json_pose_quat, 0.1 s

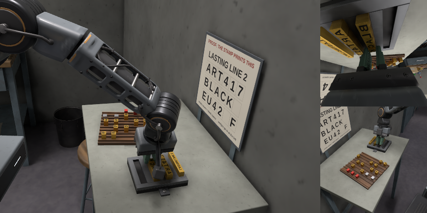R 561 73 907, -9 38 -92, -97 -24 0, 15. Camera 512 -533 1369, 9 89 -45, 99 -6 8
{"arm": {"position": [0.561, 0.073, 0.907], "rotation": [0.123, -0.771, 0.605, 0.157], "gripper": 0.015}}

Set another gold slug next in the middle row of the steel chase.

{"arm": {"position": [0.560, 0.072, 0.903], "gripper": 0.000}}
